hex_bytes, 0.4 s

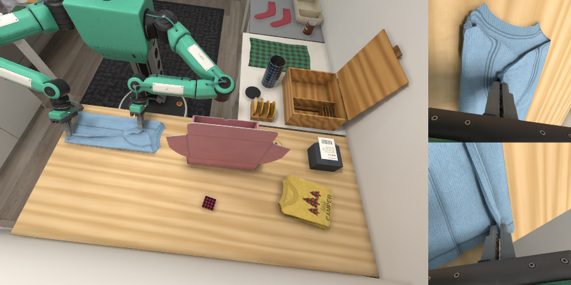R -616 857 468, -5 85 -53, -9 -53 -84, 4. L -296 853 516, -6 85 -52, -9 -52 -85, 2. Base. Camera 888, 6 89 46, 100 -7 0

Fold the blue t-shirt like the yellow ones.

8047AF7D5800800800F1B7F87B37D8800800800FFF800800800
